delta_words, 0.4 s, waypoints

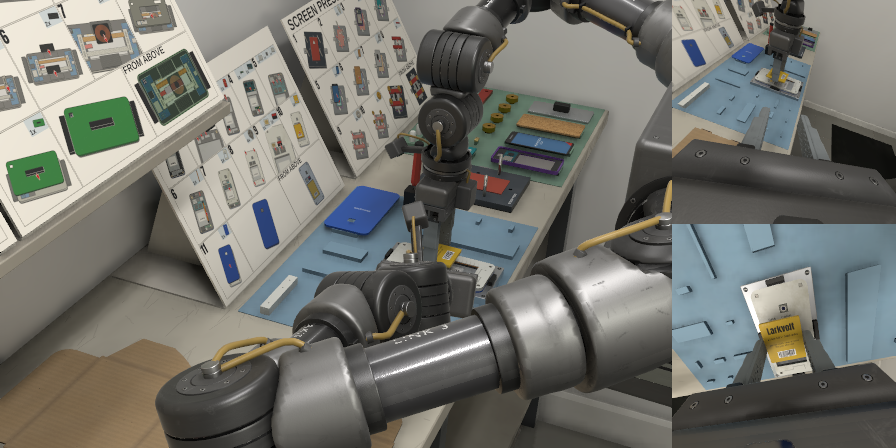R 175 770 1326, -1 100 0, 42 0 91, 51. L 143 679 1085, 20 44 88, 97 0 -23, 40. Base. Camera 823, 2 49 87, 100 -4 0

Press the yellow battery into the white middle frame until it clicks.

R right 25 down 17 near 11 tipaway 0 close 10 L right 0 B500500500
